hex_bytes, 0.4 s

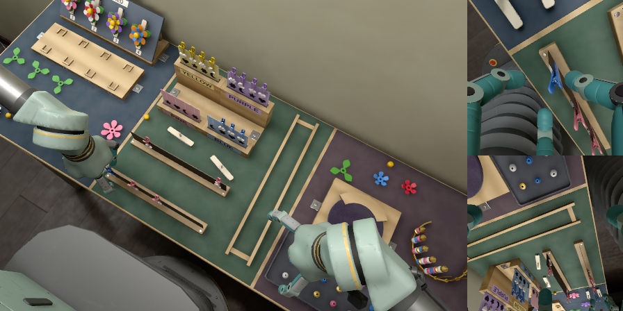R 140 698 83, -11 98 14, -99 -9 -14, 135, tips 0 -76 146, 65 37 147, -65 38 146. L -270 811 264, 0 100 0, 50 0 87, 47, tips 0 31 147, 28 -15 146, -27 -16 147. Base. Camera 897, 3 93 36, 100 -3 0

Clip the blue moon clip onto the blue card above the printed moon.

8008008008008008000C2800800800800800800800800800800800800800800800C8C8007AC8007C382080084E82F801800800800
